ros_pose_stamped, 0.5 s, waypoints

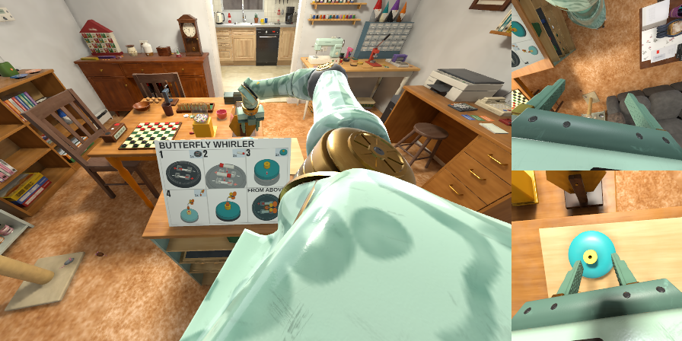R 425 -687 132, 17 -27 -95, -80 -60 3, 52. L 286 219 569, 13 0 -99, -1 100 0, 110. Base. Head -63 46. Camera 84 -72 574, 32 -62 -72, -89 -45 0
right_pose: {position: {x: 0.4247, y: -0.6871, z: 0.1316}, orientation: {x: 0.884, y: -0.438, z: 0.138, w: 0.085}}
right_gripper: {position: 0.0525}
left_pose: {position: {x: 0.2858, y: 0.2192, z: 0.5688}, orientation: {x: -0.003, y: 0.998, z: 0.000, w: 0.065}}
left_gripper: {position: 0.1100}
base: {forward: 0.0000, left: 0.0000, turn_left: 0.000}
head: {pan: -1.100, tilt: 0.801}

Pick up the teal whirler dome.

right_pose: {position: {x: 0.4406, y: -0.6843, z: 0.1058}, orientation: {x: 0.894, y: -0.412, z: 0.154, w: 0.083}}
left_pose: {position: {x: 0.2855, y: 0.2195, z: 0.5686}, orientation: {x: -0.003, y: 0.998, z: 0.000, w: 0.058}}
base: {forward: 0.0000, left: 0.0000, turn_left: 0.001}
